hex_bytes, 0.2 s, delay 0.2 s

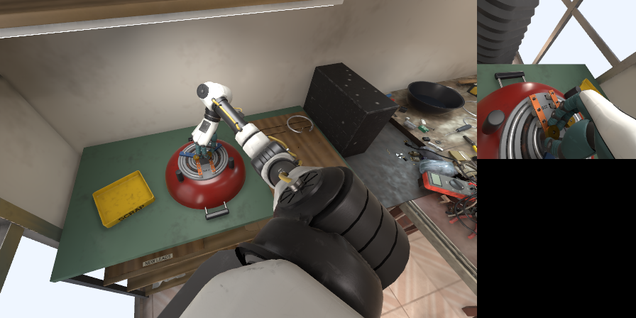R -117 589 505, 0 100 0, -60 0 -80, 17, tips 15 30 125, 24 60 126, 6 62 125, -10 43 56, -22 42 51. Base. Head -51 51. Camera 732, 0 78 63, 100 0 0

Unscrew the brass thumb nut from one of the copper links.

8017FD7ED80F804C90B4D7FE7D37FD80284C7FC80183D8028008008007FE80080E800800800800800
